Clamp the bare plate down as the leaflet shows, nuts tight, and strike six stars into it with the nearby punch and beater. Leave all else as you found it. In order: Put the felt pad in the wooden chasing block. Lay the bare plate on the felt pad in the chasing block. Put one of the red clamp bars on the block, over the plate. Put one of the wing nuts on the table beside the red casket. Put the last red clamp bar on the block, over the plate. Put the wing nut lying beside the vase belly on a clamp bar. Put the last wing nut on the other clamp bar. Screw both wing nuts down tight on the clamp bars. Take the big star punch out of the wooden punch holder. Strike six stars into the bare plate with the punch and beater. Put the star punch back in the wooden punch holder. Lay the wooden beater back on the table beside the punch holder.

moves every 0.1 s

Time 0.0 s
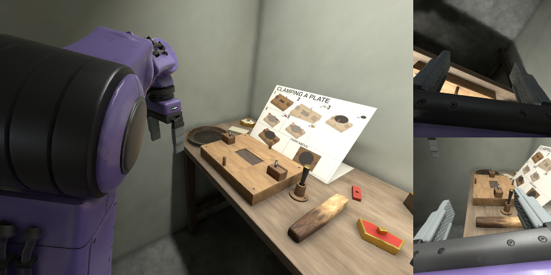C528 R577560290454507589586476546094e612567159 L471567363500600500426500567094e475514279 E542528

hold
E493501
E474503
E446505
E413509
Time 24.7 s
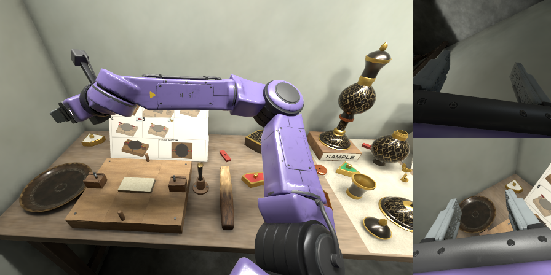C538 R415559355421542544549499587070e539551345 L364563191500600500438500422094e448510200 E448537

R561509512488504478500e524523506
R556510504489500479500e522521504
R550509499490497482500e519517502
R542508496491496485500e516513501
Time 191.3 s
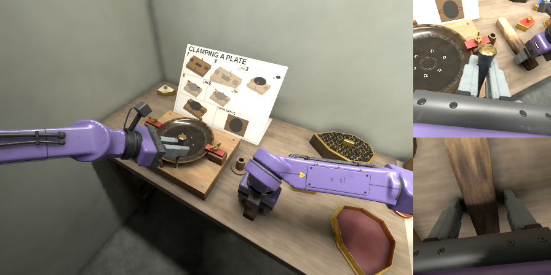C546 R534638310507599509584499446066e611581282 L484598332575554538546499411017e383535262 E503546

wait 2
Le504494499
hold
Le509488498
hold
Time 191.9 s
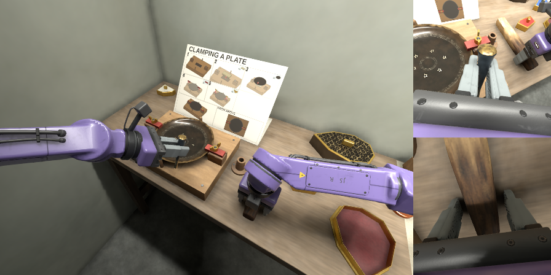C546 R534638310507599509584499446066e611581282 L484598332575554538546499411017e384533261 E503546

Le510487498
Le510488498
Le511487498
R500495500499500500500 L501494500501498500500
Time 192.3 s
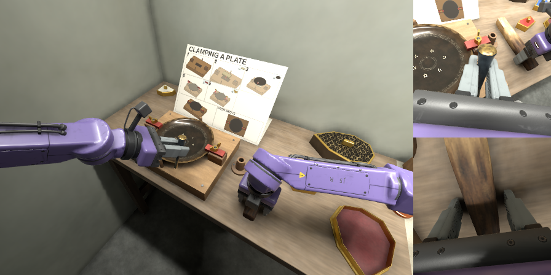C546 R534638310507599509584499446066e611581282 L484598332575554538546499411017e388530261 E503546

R500482500 L502481501502494499500
R502467502500499500500 L509472504504489497500
R507453506503497499500 L525472509506484496500
R517449513507493498500 L541480514507481495500
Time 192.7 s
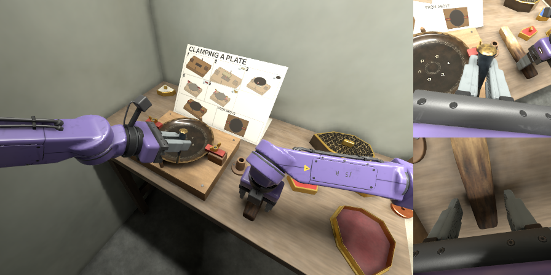C546 R535630311507599509585499447066e612577282 L486592333572551547554501416017e391526258 E503546

R530457524512489497500 L554489519507479495500
R541468533515487496500 L561494521507478495500
R549477539516485496500 L564495520507478494500
R552480541517485496500 L566496518508479494500
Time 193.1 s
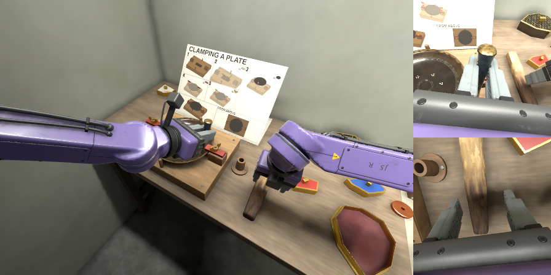C546 R545618319508597524591503458066e618570274 L504589340561544566572504431017e404523273 E503546

R553481542517485496500 L566496517508479493500
R553481542517485496500 L563500517508479493500
R553482542517485495500 L556508515508479493500
R553482542518485495500 L544521512508478494500
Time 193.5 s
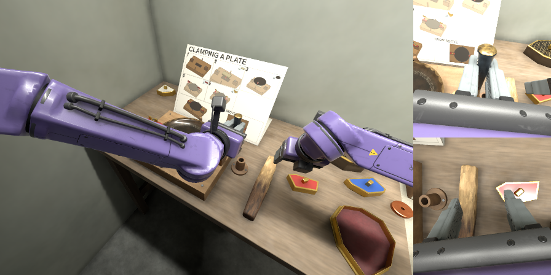C546 R562612333506591542597505475066e626571261 L523589346546535582586504450017e430522284 E503546

R552481542518485495500 L529536508508478494500
R551481541518485496500 L515546505507479494500
R551481541517485496500 L505547503506483495500
R548482538516486496500 L500539501505487496500
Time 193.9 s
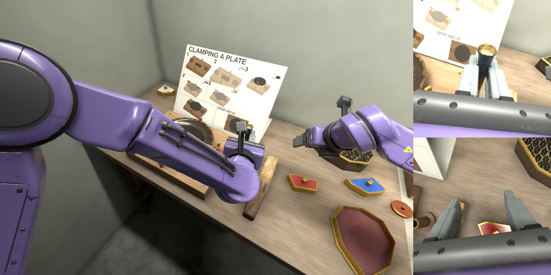C546 R578607346502581559600503492066e630573250 L530601348528526593596502471017e455529288 E503546

R541484533514488497500 L499524500
R531487524511491497500
R518492515 L499503500
R508496507504497499500
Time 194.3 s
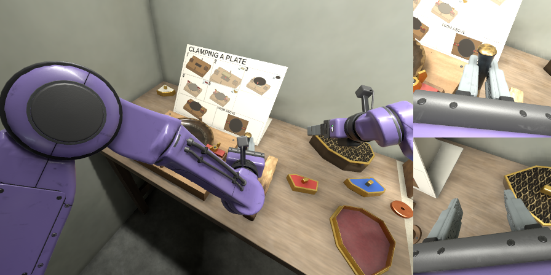C546 R589602355497573569600500504066e631574245 L530607348522522595597501477017e461533289 E503546

hold
hold
hold
L498504500498500501500
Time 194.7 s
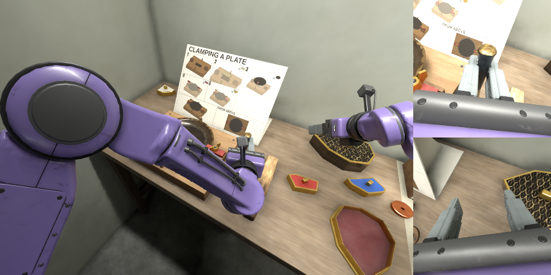C546 R590602355496572570600500505066e632574244 L530607348522522595597501477017e461533289 E503546

L496509500497500501500
L496509500497500501500
hold
hold
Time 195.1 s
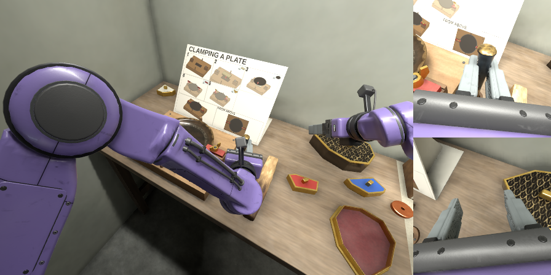C546 R590602355496572570600500505066e632574244 L529610348522525594597501477017e461533290 E503546

L500500500
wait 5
L499500500
hold
hold
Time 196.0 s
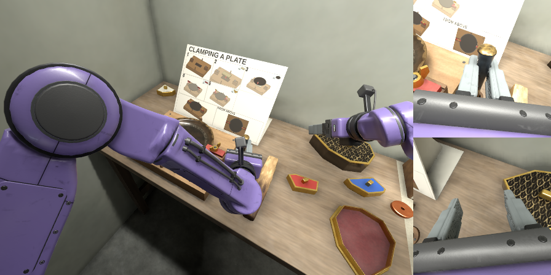C546 R590602355496572570600500505066e632574244 L529610348522525594597501477017e461534290 E503546

L500501500
L500503500
L500505500
L500507500
L500507500e500507505
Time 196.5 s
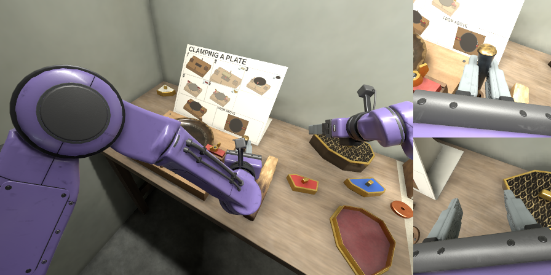C546 R590602355496572570600500505066e632574244 L529611349522525594597501477017e461534291 E503546

L500507500e499508506
L500507500e499508506
L500507500e500508505
L499508500e501507505
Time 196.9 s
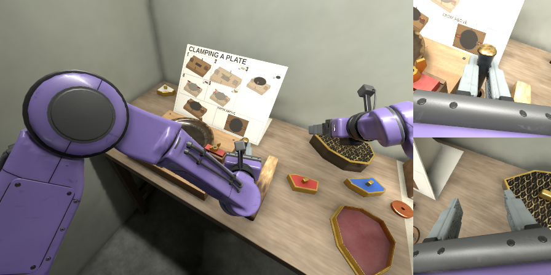C546 R590602355496572570600500505066e632574244 L529614349522525594597501477017e461537292 E503546

L499508500e500507505
L499508500e500507505
L500508500e500508505
L500507500e500508505
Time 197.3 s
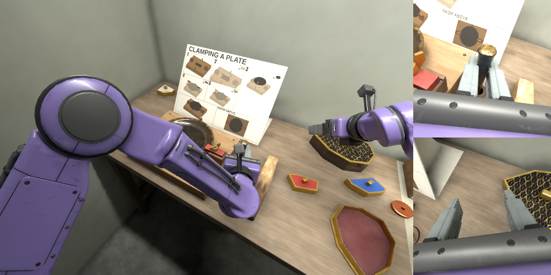C546 R590602355496572570600500505066e632574244 L529616349522525594597501477017e461539294 E503546

L500507500e500508505
L500507500e500508505
L499508500e501507504
L499508500e501507504
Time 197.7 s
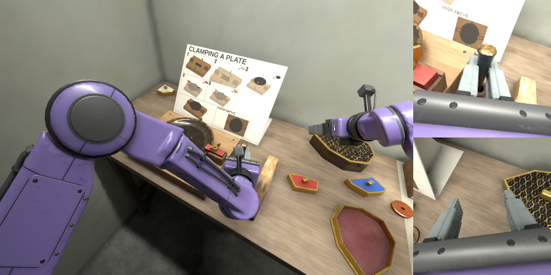C546 R590602355496572570600500505066e632574244 L529619349522525594597501477017e461541296 E503546

L500508499e501508504
L500506499
L500500500
L500500500
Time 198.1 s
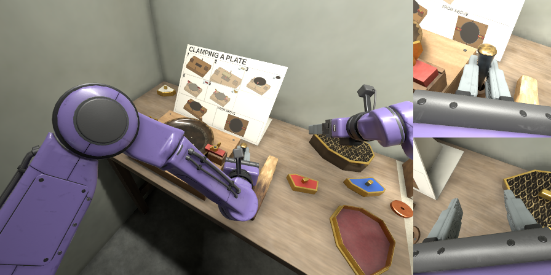C546 R590602356497572570600500505066e632574245 L529620349522524594597501477017e461543297 E503546

hold
hold
hold
hold
L500500500500499500523
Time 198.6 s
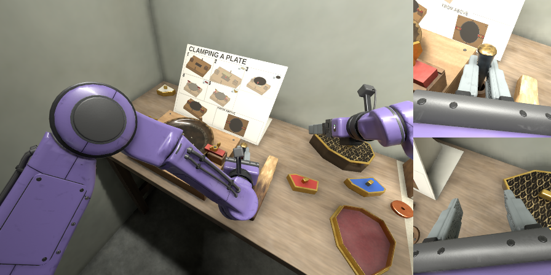C546 R590602355496572570600500505066e632574244 L529620349522525594597501477016e461543297 E503546

hold
hold
hold
hold
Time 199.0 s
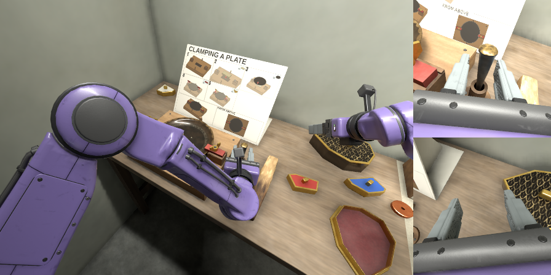C546 R590602355496572570600500505066e632574244 L529620349521525594597501478039e461543296 E503546

hold
hold
hold
L496493485e500488493
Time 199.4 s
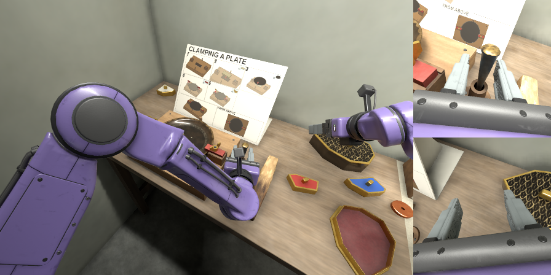C546 R590602355496572570600500505066e632574244 L529620349521525594597501478039e461543296 E503546

L493483472e498479488
L491468461e491467482
L491454460500500500500e483462479
L492443465e475460477
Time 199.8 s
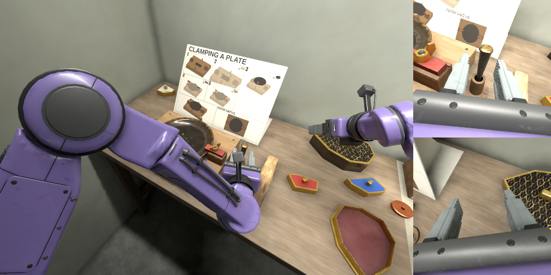C546 R590602355496572570600500505066e632574244 L526612339521526594597501478039e459535292 E503546

L493436470e468461476
L494432474e464464476
L494432476e463468476
L495440479e467474478
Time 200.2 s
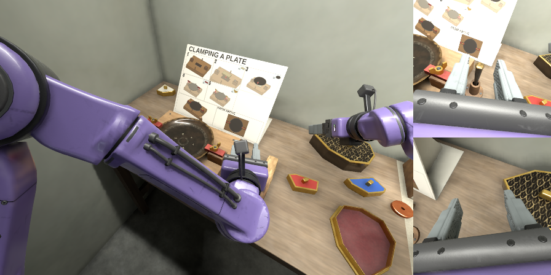C546 R590602355496572570600500505066e632574244 L525592330522526594597501477039e449523285 E503546

L496451483e474481481
L498468489e483488488
Le491494493
hold
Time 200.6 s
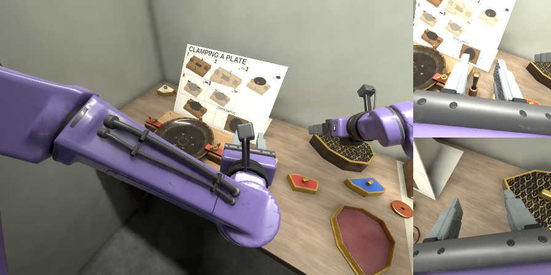C546 R590602355496572570600500505066e632574244 L524580326521526594597501478039e442519280 E503546

hold
hold
hold
hold
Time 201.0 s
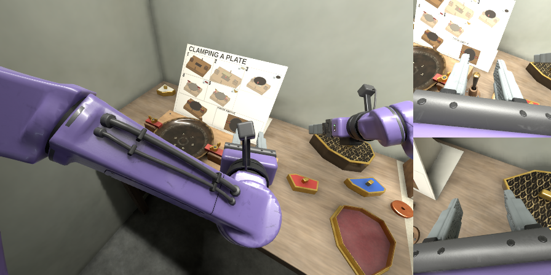C546 R590602355496572570600500505066e632574244 L524579326521526594597501478039e442518280 E503546

hold
hold
hold
hold
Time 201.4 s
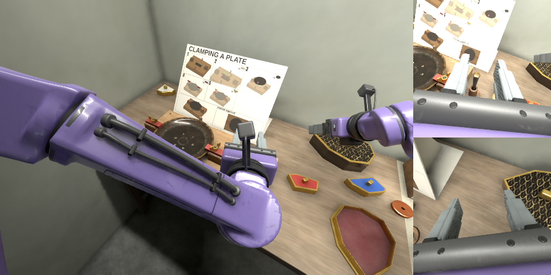C546 R590602355496572570600500505066e632574244 L524579326521526594597501478039e442518280 E503546

hold
hold
hold
hold
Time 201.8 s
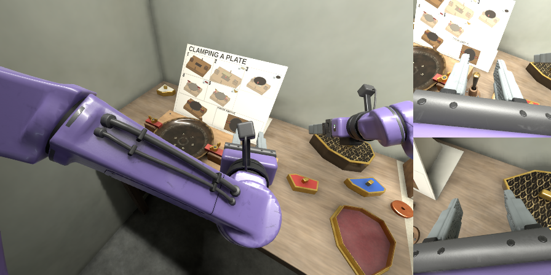C546 R590602355496572570600500505066e632574244 L524579326521526594597501478039e442518280 E503546

hold
hold
hold
hold
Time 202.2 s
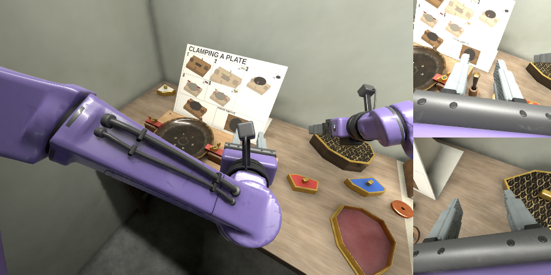C546 R590602355496572570600500505066e632574244 L524579326521526594597501478039e442518280 E503546

done
